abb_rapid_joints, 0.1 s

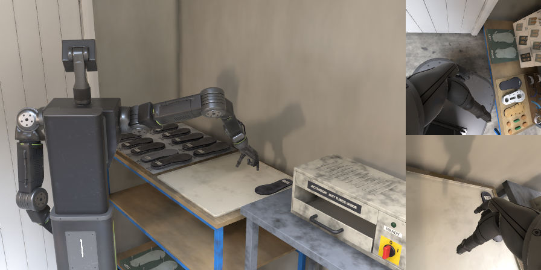R joints 43 120 -83 106 67 -47 105, 216 -658 902, 9 15 -99, -9 -98 -16, 54, tips 12 -6 105, 13 84 105, 5 37 63, -9 34 55, -18 33 50. L joints -21 3 -26 55 64 -13 31, 154 11 471, -3 -88 -48, -53 -39 75, 81, tips 13 10 103, 18 -89 104, 3 -90 105, -10 -90 102, -24 -88 86. Torso joints 714. Base. Camera -1740 -425 1804, 93 -2 -36, -2 -100 0
T_ROB_R: MoveAbsJ [42.8,119.9,-83.3,106.4,66.9,-47.2,104.9], vmax, fine, tool0;
T_ROB_R: g_MoveTo 54.1;
T_ROB_R: Set_thumb [12.3,-6.2,104.5];
T_ROB_R: Set_index [12.7,84.3,105.1];
T_ROB_R: Set_middle [5.4,36.8,62.7];
T_ROB_R: Set_ring [-8.7,33.7,55.5];
T_ROB_R: Set_little [-18.2,32.9,50.4];
T_ROB_L: MoveAbsJ [-21.3,3.4,-25.7,54.9,63.5,-12.9,30.6], vmax, fine, tool0;
T_ROB_L: g_MoveTo 80.6;
T_ROB_L: Set_thumb [12.7,10.4,103.3];
T_ROB_L: Set_index [17.7,-89.0,104.2];
T_ROB_L: Set_middle [3.4,-89.5,105.2];
T_ROB_L: Set_ring [-10.5,-90.1,102.1];
T_ROB_L: Set_little [-23.6,-87.9,85.7];
Set_torso [714.0];
Set_base [0.0,0.0,0.0];

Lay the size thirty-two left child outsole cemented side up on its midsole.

T_ROB_R: MoveAbsJ [43.1,117.4,-85.0,97.2,70.2,-55.4,116.4], vmax, fine, tool0;
T_ROB_R: g_MoveTo 53.9;
T_ROB_R: Set_thumb [12.3,-6.3,104.8];
T_ROB_R: Set_index [12.7,84.2,105.8];
T_ROB_R: Set_middle [5.4,36.8,62.8];
T_ROB_R: Set_ring [-8.8,33.8,55.5];
T_ROB_R: Set_little [-17.6,32.9,50.2];
T_ROB_L: Set_thumb [12.6,10.3,103.3];
T_ROB_L: Set_ring [-10.6,-90.1,102.1];
T_ROB_L: Set_little [-23.7,-87.9,85.7];
Set_base [0.0,-0.1,0.0];
